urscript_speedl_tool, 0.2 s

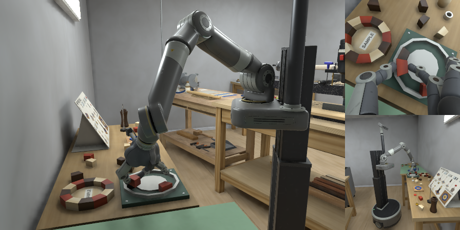R -140 410 856, -29 84 46, 80 -4 59, 28, tips 0 -27 176, 30 113 166, 0 24 178, -30 114 165. Base. Camera 1366, 0 22 98, 100 2 0

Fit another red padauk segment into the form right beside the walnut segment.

speedl(in_tool([-0.016, -0.003, 0.030, 0.00, 0.00, 0.00]), a=5)
rq_move(233)
set_thumb([0.000, 0.000, 0.000])
set_index([0.000, 0.000, 0.000])
set_middle([0.000, 0.000, 0.000])
set_ring([0.000, 0.000, 0.000])
set_base([0.000, 0.000, 0.00])
